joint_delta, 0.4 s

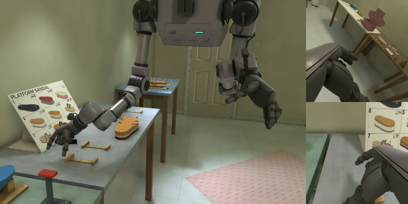R joints -2 4 75 -42 -59 129, 448 -411 62, 50 -5 -87, -16 -99 -4, 60, tips 15 -5 125, 25 97 126, 5 43 75, -11 40 66, -27 38 60. L joints -22 -7 139 -25 -58 101, 408 310 352, 84 -29 -45, -22 -95 20, 96, tips 15 12 123, 26 -105 124, 5 -106 125, -16 -106 122, -40 -102 103. Torso joints 626. Base. Camera 1069 356 526, -86 -44 -26, -46 89 3

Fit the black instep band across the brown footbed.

R491504513508484503499t500500500i500500500m500500501r500500501l500500500 L499499500500501499500 B500500500
